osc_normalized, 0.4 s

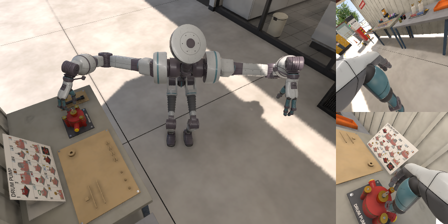R 396 -800 166, 4 -2 -100, 87 -50 4, 46, tips 21 24 153, 34 91 155, 9 90 154. L 508 568 258, 0 0 -100, -100 0 0, 119, tips 21 14 152, 30 -130 154, 6 -130 154. Base. Camera 1401 -154 1230, -66 1 -75, 2 100 0

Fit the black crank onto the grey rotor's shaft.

[-0.389, -0.178, 0.000, 0.006, -0.003, 0.363, 0.34, 0.002, 0.012, -0.007, 0.000, -0.021, 0.000, 0.006, -0.013, 0.000, 0.000, 0.000, 0.000, 0.000, 0.000, 0.000, -1.00, 0.000, 0.000, 0.000, 0.000, 0.000, 0.000, 0.000, 0.000, 0.000, 0.000, 0.000, 0.000]
